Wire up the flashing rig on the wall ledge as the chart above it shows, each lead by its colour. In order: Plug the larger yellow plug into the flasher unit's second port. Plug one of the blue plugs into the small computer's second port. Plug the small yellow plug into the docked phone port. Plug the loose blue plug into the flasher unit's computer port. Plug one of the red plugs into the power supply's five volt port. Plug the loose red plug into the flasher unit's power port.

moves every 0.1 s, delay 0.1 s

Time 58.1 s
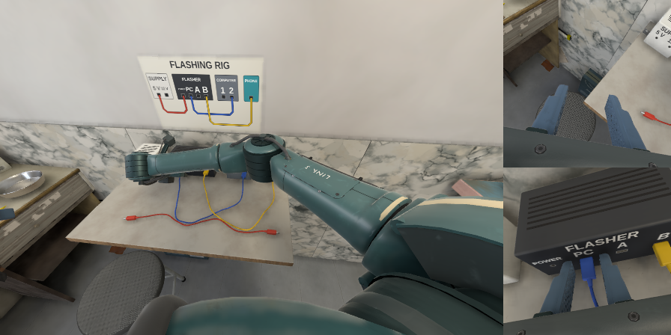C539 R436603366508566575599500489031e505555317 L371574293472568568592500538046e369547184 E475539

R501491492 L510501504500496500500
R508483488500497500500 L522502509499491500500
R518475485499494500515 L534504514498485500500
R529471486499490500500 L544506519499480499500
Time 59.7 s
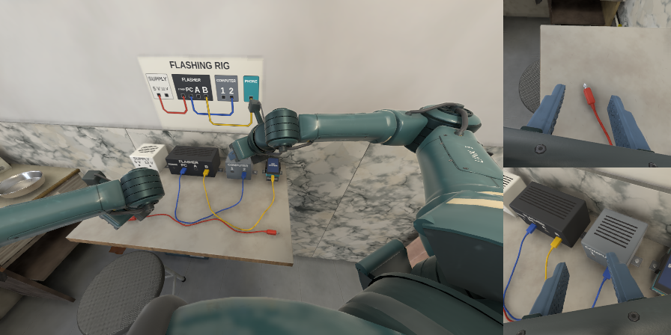C539 R493576351453568557578500563046e594541315 L411600316435571527539501592052e387552256 E475539

R514497499500492499500
R506499500500496500500
hold
hold
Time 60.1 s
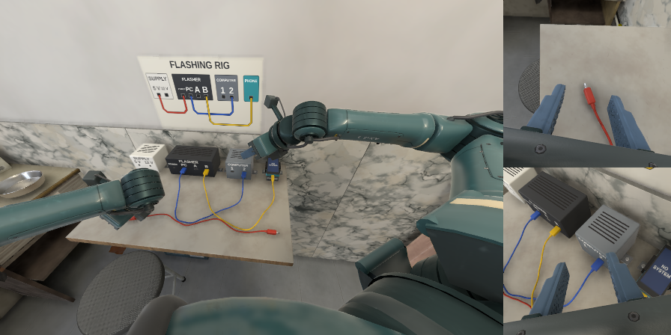C539 R498574351448568552570500571046e600541310 L411600315435571527539501592052e387552256 E475539

R500500500
hold
L499501501500500500486
L496503504e500498500
L493508507e499494500
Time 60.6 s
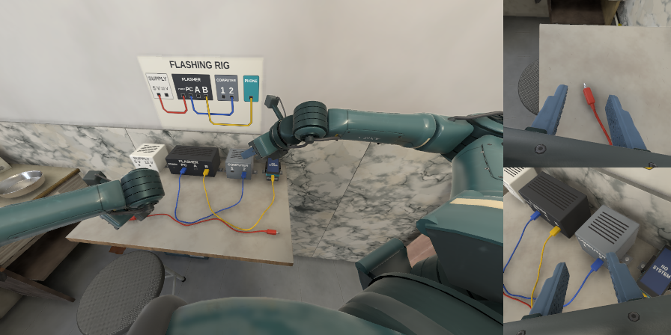C539 R498574351448568552571500571046e600541311 L410600316435571527539501592038e387552256 E475539

L491515509500500499500e499494500
L491521509
L493520507
L497518503
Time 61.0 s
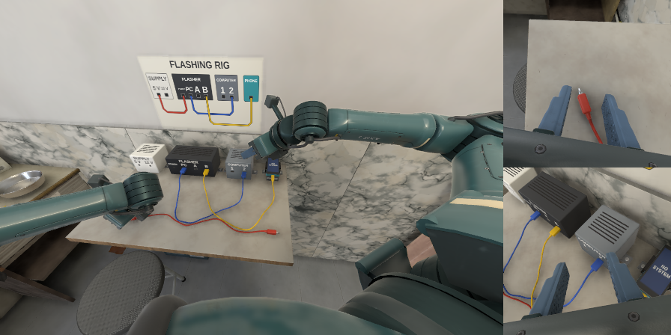C539 R498574351448568552571500571046e600541311 L407608320435571527539500592038e387552257 E475539

L499513501
L500508500501501500500
L500504500
hold
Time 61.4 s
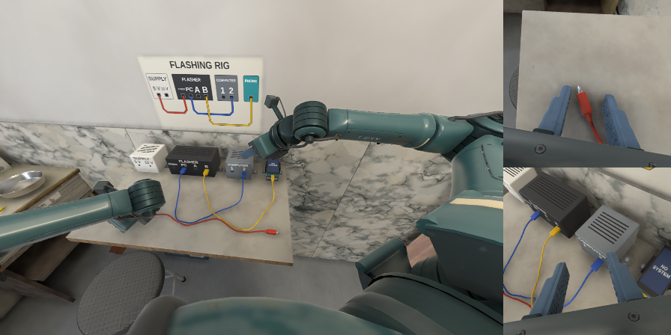C539 R498574351448568552571500571046e600541311 L406611320435571528539500592038e387553257 E475539

L500504500499500499462
hold
L500504500
hold
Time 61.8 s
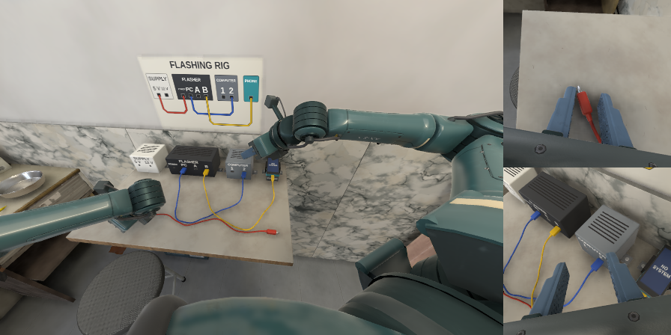C539 R498574351448568552571500571046e600541311 L406611320435571527539500592018e387553257 E475539

hold
hold
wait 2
L496498497
L491491494
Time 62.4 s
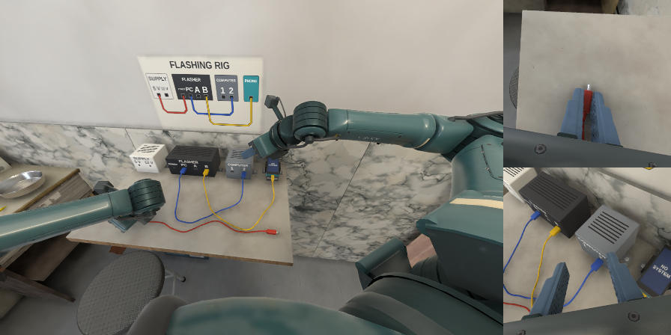C539 R498574351448568552571500571046e600541311 L406611320435571528539500592010e387553256 E475539

L482476489
L475463485500501500500
L470456483500505500500
L468454482500510500500
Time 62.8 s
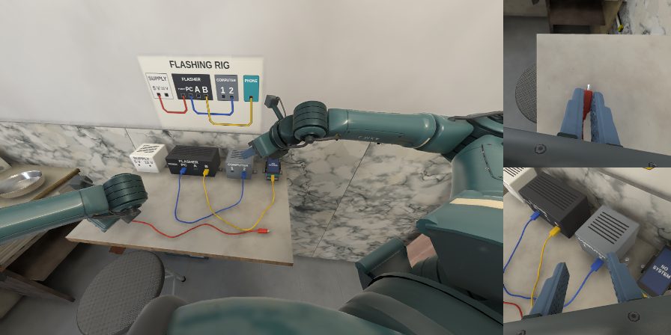C539 R498574351448568552571500571046e600541311 L398599315436572529541500591010e378546246 E475539

L467455484501515500500e474473447
L468458487501520500500
L470464494500525501500
L475472502500529501500
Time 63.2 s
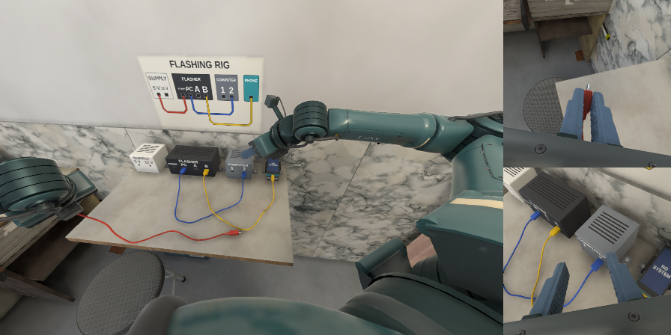C539 R498574351448568552571500571046e600541311 L385581308446571544562499578010e369537222 E475539

L481483512501532500500
L487494522501533500500
L495507532501531500500
L501515540501529501500
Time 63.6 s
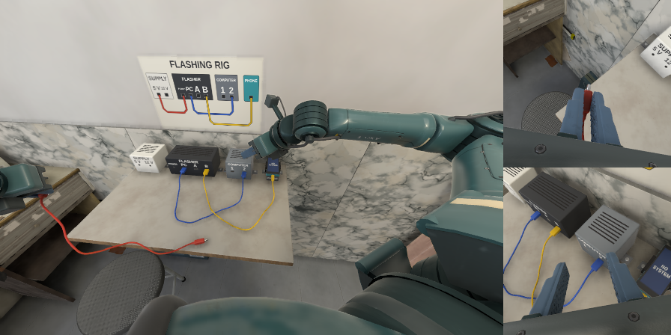C539 R498574351448568552571500571046e600541311 L377575315471571564591499542010e367539210 E475539

L507522546501526501500e503503526
L511526549500522500500
L513529552500519500500
L515532552500515500500
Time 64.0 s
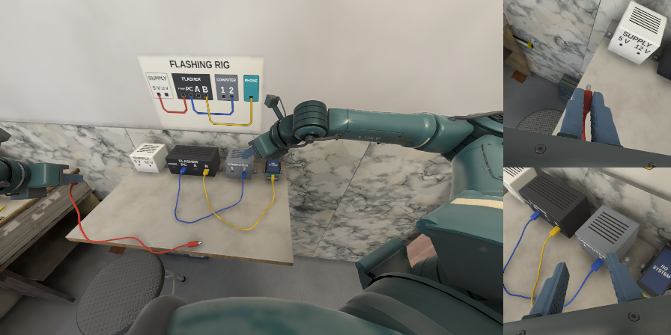C539 R498574351448568552571500571046e600541311 L380584334495571570600499508010e369541225 E475539

L516532552501512501500
L516530549500509501500
L515526542500506500500
L513522533500503500500
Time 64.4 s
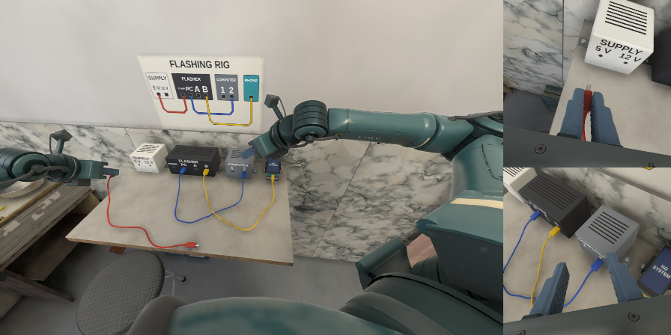C539 R498574351448568552571500571046e600541311 L386596356506571571600500491010e378549244 E475539

L509516522
L507510514
L504505507
hold
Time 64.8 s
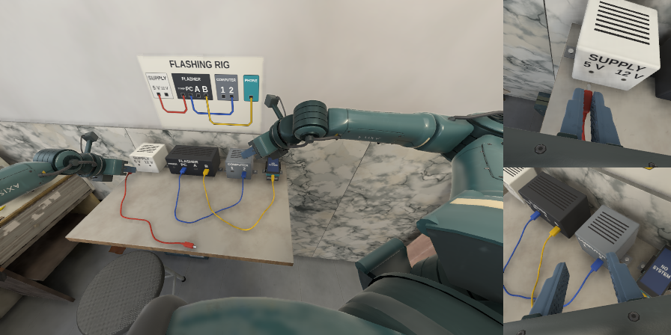C539 R498574351448568552571500571046e600541311 L389602364507570571599500490010e383552252 E475539

hold
hold
L500500500
L499501502500501500500
L500501504
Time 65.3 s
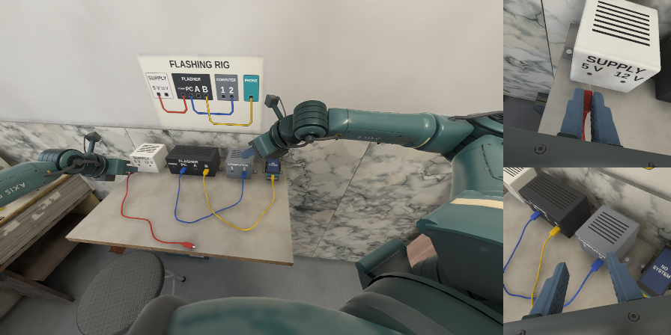C539 R498574351448568552571500571046e600541311 L389602365508570571599500489010e383552252 E475539

L500501505
L500500505
L501500504
L500500504
